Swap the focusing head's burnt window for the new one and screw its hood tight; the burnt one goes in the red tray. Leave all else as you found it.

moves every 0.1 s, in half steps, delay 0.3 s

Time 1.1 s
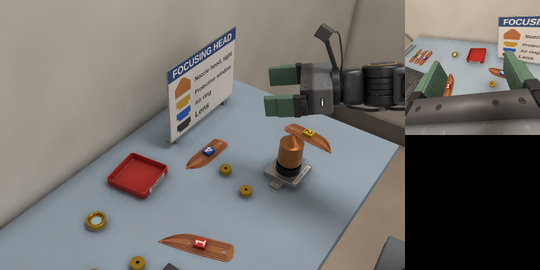C540 R528622431404520517519505598094e621583355

hold
R497496491499494497500
R493488477494486492500
R493488464490478480500
R496492454484474465500
R504506461479478453500
R515524480478486444500
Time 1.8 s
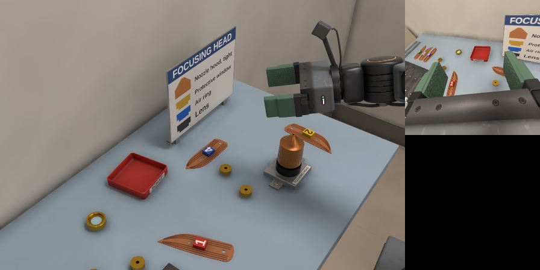C540 R528621428404524510512507599094e621583355

R527544502477498436500
R534560524479510428500
R540572545481522422500
R544580559486530420500
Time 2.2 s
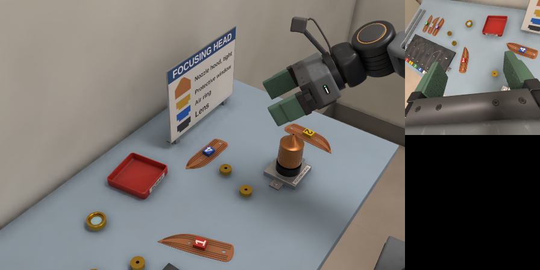C540 R529623421418557492504519598094e621582357

R547582570492534422500
R549578575498538423500
R543564569504534436500
R532544550506524456500
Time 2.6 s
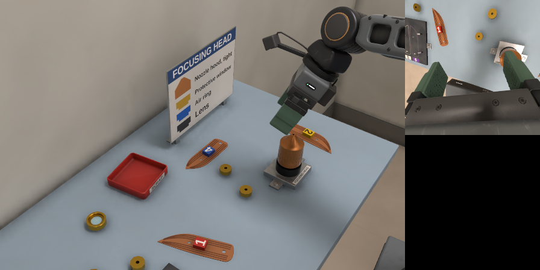C540 R538639431459591493533522592094e614580367

R519522527506514475500
R507508511
hold
hold
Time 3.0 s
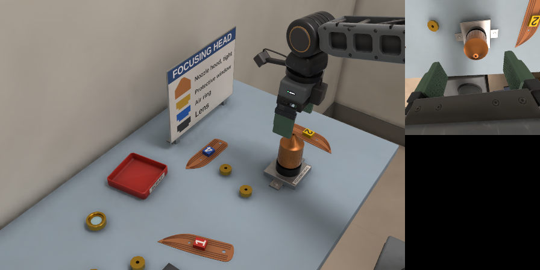C540 R546650444498600499556502583094e603581380

R501514498498500499477
R501530496498500499468
R504554495
R504570495
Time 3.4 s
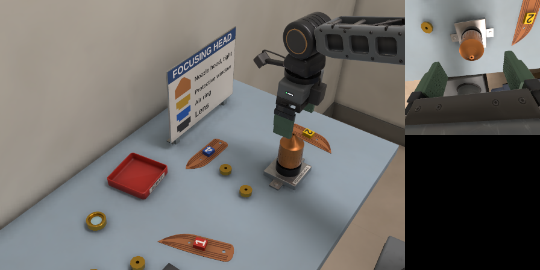C540 R547651444500600501557499582094e601581381

R501574496
R500564500
R500546500
R500526500
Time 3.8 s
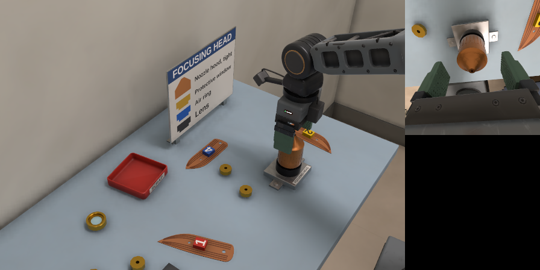C540 R547661443500600500557500582086e600581383

R501512498
hold
hold
R499498502500500500460
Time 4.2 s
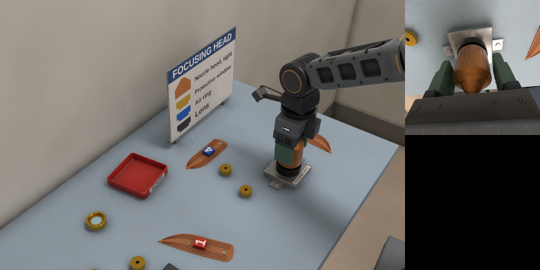C540 R547672443500600500557500582062e597582386

R499500502500500500460
R500500500500500500460
hold
R500500500500500500460
R500500500500500500460
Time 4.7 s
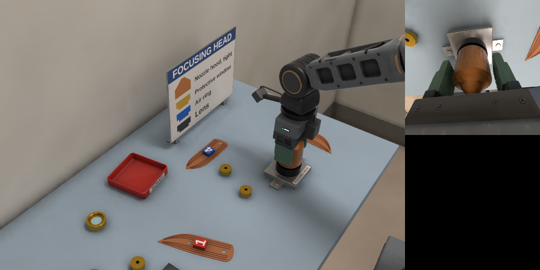C540 R547672443500600500557500582062e597582386

R500500500500500500490
R500500500500500500490
R500500500500500500490
hold
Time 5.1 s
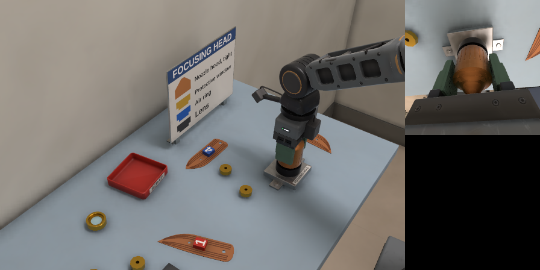C540 R547672443500600500557500582052e597582386

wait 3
R499500502500470500500
R499500502500438500500
R499500502502408501500
R500500500502388501500
R499500502502378501500
R499500502502378501500
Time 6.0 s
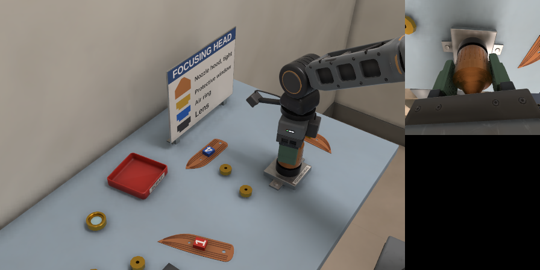C540 R547672443500600499532500595052e597582386

R499500502502378501500
R499500502504378501500
R499500502504378501500
R499500502504378501500
